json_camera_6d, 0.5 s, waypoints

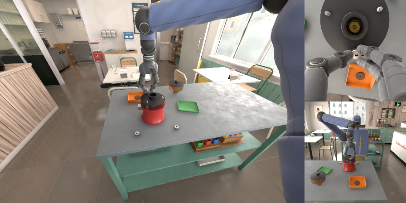R -21 -77 654, 0 82 57, -95 19 -27, 6, tips 0 -16 176, 15 12 177, -15 14 178. Camera 1336, 0 -82 -57
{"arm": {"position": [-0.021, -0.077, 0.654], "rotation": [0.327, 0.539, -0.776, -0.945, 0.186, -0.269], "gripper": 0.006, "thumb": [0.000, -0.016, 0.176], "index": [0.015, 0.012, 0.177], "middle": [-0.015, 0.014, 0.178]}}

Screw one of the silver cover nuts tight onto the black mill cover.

{"arm": {"position": [-0.020, -0.073, 0.653], "rotation": [-0.580, 0.465, -0.669, -0.814, -0.327, 0.480], "gripper": 0.000, "thumb": [0.000, -0.012, 0.174], "index": [0.015, 0.011, 0.177], "middle": [-0.015, 0.011, 0.177]}}
